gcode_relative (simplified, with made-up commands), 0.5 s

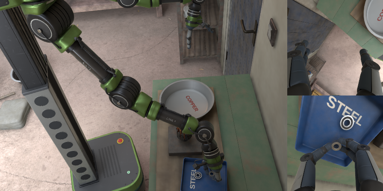R 516 -614 50, -1 1 -100, -11 99 1, 14, tips 0 -15 144, 12 16 146, -12 17 146. L 735 40 255, 27 -6 -96, -94 -25 -24, 126, tips 0 75 145, 12 -74 147, -12 -74 147. Base. Camera 226 -1173 1232, 9 69 -72, 95 -26 -14

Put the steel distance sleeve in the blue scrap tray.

T1 G91 G1 X-0.2 Y0.1 Z-12.7 A0.0 B0.0 C0.0 S17.7
T1 M100 (thumb) 0.0 -21.2 9.6
T1 M100 (index) 0.0 18.4 6.9
T1 M100 (middle) 0.0 17.6 6.3
